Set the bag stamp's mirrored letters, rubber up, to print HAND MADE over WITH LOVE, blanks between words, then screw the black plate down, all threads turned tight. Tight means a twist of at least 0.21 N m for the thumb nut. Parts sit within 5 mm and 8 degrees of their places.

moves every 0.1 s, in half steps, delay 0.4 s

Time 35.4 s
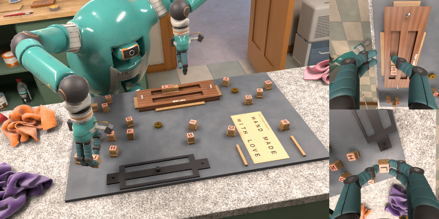C536 R439661423499600498497498400018t500482645i512517646m488517646e385595478 L509658540501600502508501400031t500525646i512476647m488477647e552590604

R564502600498408504500e525490504 L553504558
R563500598498408504500e535490504 L531508532
R564498600498406504500e544488505 L511512512
R564502600499406506500e552490506 L501512502
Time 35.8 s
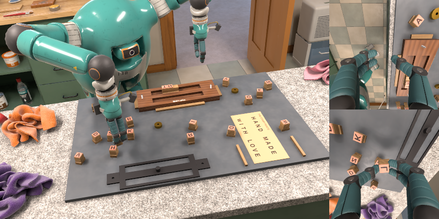C536 R452661445500600496562497422018t500482645i512517646m488517646e386592479 L527658559499600500509500400031t500525646i512476647m488477647e557595630

R564502600499406506500
R563502598498408507500
R564500600498408507500
R563500598498408507500e574494520
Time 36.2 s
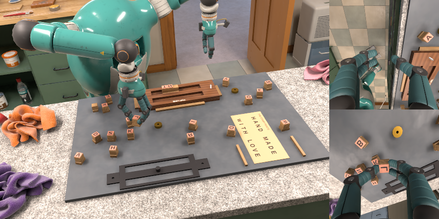C536 R466661467500600493598499481018t500482645i512517646m488517646e395589480 L533660565499600500508500400031t500525646i512476647m488477647e557597636

R563502598498406507500e579494526
R565500598498408507500e580498531
R565500598497406510500e585506534
R563500598497408510500e584508540
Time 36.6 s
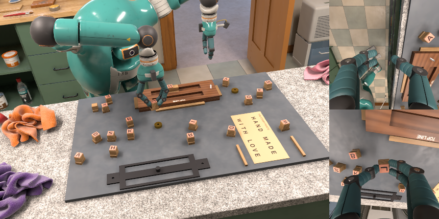C536 R481662489500600491587504549018t500482645i512517646m488517646e410588483 L533660565499600501508501400031t500525646i512476647m488477647e557597635

R560502595497412510500e578512542
R550512578498428507500e565516537
R535520554499450506500e547518527
R519528529500472503500e528516514
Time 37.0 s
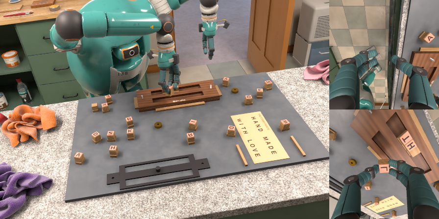C536 R493662507500599489543510590018t500482645i512517646m488517646e423589488 L533660565499600501508501400031t500525646i512476647m488477647e557597635

R506528508500490500500
R500518500
R499506498
hold
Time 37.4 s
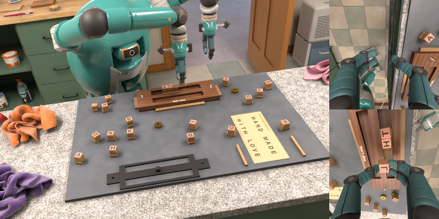C536 R504665525500599488487512598018t500482645i512517646m488517646e439592497 L533660565499600501508501400031t500525646i512476647m488477647e557597635

R500500500
hold
R496502501500502497500
R491504502498504494500
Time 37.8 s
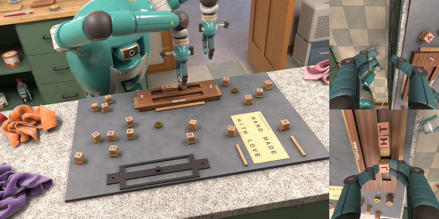C536 R504668525501599488486512598018t500482645i512517646m488517646e440594497 L533660565499600501508501400031t500525646i512476647m488477647e557597635

R488506501498506494500
R493506500499506496500
R497506500499502498500
R500508503
R498506507
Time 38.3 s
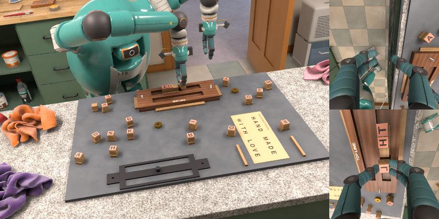C536 R503669526503599487488513598018t500482645i512517646m488517646e438593495 L533660565499600501508501400031t500525646i512476647m488477647e557597635

R498506507504500502500
R500506500511500502500
R501508494517500503500
R497508492518500501500
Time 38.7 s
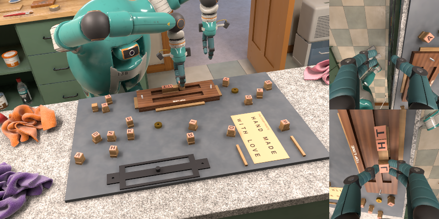C536 R503670526504599486490514598018t500482645i512517646m488517646e438593495 L533660565499600501508501400031t500525646i512476647m488477647e557597635

R497506492516500501500
R496504495508500501500
R497502500
hold
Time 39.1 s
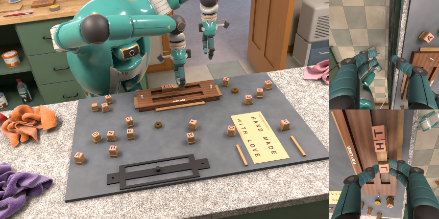C536 R502672526503600495490505599018t500482645i512517646m488517646e436597492 L533660565499600501508501400031t500525646i512476647m488477647e557597635

hold
Rt500508497
Rt500504499i500497499m500497499
R500500500500498500500t500499500i500501500m500501500
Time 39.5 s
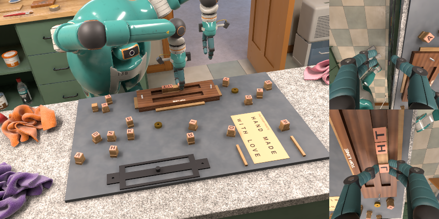C536 R502672525502600500490500599018t500482645i512517646m488517646e435599490 L533660565499600501508501400031t500525646i512476647m488477647e557597635

R500496500t500498500i500502500m500502500
R499484498500500500500t500497500i500503500m500503500
R500470500500502500500t500496500i500504500m500504500e495478506
R500456500500502503500i500504500m500504500
R500452500t500497500 L500500500
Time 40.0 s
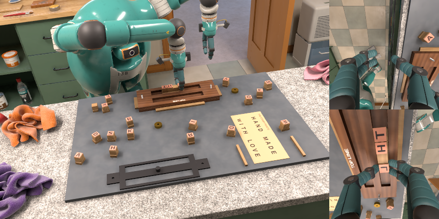C536 R501672525502600500489500599021t500481645i512518646m488518647e435599490 L533660565499600501508501400031t500525646i512476647m488477647e557597635

R500468500500500503500i500502500m500502500
R500488500500500503500
Ri500501500
hold
